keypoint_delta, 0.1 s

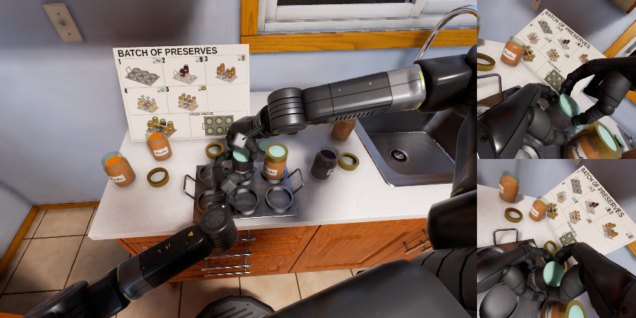R 12 454 405, 0 100 1, -65 -1 76, 52, tips 15 14 124, 24 81 126, 6 82 125, -10 43 56, -22 42 50. L 9 496 403, 64 28 72, 75 0 -66, 67, tips 15 -6 124, 24 -87 125, 6 -87 125, -10 -40 66, -21 -39 60. Base. Head -20 50. Camera 566, 0 76 64, 100 0 0

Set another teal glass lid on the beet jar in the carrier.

R500492499502500497496501504t500499500i500502500m500502500r500499500l500500500 L500500500485501512515501486t500489500i499500500m500512500r500500500l500500500 B500500500
